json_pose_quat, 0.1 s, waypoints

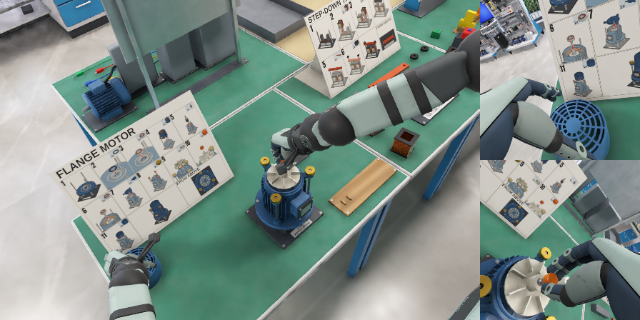R 565 -81 236, 0 0 -100, 98 -17 0, 12, tips 13 25 105, 20 49 106, 5 50 105, -8 35 49. L 680 315 98, 22 -36 -91, -85 -53 0, 81, tips 12 10 103, 20 -87 105, 5 -90 105, -8 -34 55. Base. Camera 179 297 902, 53 -35 -77, -64 -76 -10
{"right": {"position": [0.565, -0.081, 0.236], "rotation": [0.001, -0.766, -0.643, 0.001], "gripper": 0.012, "thumb": [0.013, 0.025, 0.105], "index": [0.020, 0.049, 0.106], "middle": [0.005, 0.050, 0.105], "ring": [-0.008, 0.035, 0.049]}, "left": {"position": [0.680, 0.315, 0.098], "rotation": [0.107, 0.853, -0.474, 0.189], "gripper": 0.081, "thumb": [0.012, 0.010, 0.103], "index": [0.020, -0.087, 0.105], "middle": [0.005, -0.090, 0.105], "ring": [-0.008, -0.034, 0.055]}, "base": [0.000, 0.000, 0.000]}

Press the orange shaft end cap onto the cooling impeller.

{"right": {"rotation": [-0.001, -0.767, -0.642, 0.001], "gripper": 0.000, "thumb": [0.014, 0.033, 0.103], "index": [0.019, 0.045, 0.104], "middle": [0.005, 0.047, 0.104], "ring": [-0.008, 0.034, 0.049]}, "left": {"rotation": [0.108, 0.851, -0.477, 0.191], "thumb": [0.012, 0.011, 0.103], "index": [0.020, -0.089, 0.105], "middle": [0.005, -0.089, 0.105], "ring": [-0.008, -0.034, 0.054]}}
